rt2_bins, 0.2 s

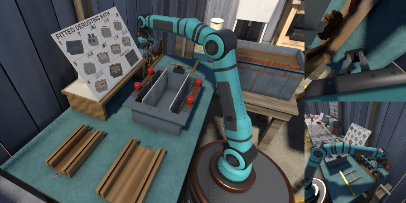R 839 -284 32, 0 0 -100, 47 88 0, 23. Base. Camera 165 759 639, 39 -65 -65, -86 -52 0

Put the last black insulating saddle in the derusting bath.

0 128 128 132 128 128 128 255 128 128 128
